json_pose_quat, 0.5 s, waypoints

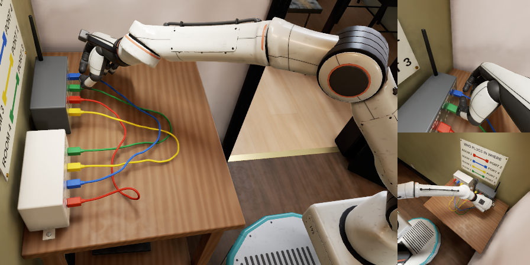R 733 -528 49, 51 0 -86, 0 -100 0, 5, tips 24 48 154, 25 86 157, 9 62 100, -14 57 92, -30 55 83. Base. Camera 673 211 717, -26 -60 -76, -96 21 16
{"arm": {"position": [0.733, -0.528, 0.049], "rotation": [0.000, -0.965, 0.002, -0.263], "gripper": 0.005, "thumb": [0.024, 0.048, 0.154], "index": [0.025, 0.086, 0.157], "middle": [0.009, 0.062, 0.100], "ring": [-0.014, 0.057, 0.092], "little": [-0.030, 0.055, 0.083]}, "base": [0.000, 0.000, 0.000]}

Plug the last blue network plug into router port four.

{"arm": {"position": [0.728, -0.527, 0.067], "rotation": [0.000, -0.965, 0.002, -0.261], "gripper": 0.017, "thumb": [0.024, 0.040, 0.155], "index": [0.024, 0.093, 0.156], "middle": [0.009, 0.062, 0.105], "ring": [-0.014, 0.057, 0.094], "little": [-0.030, 0.056, 0.085]}}
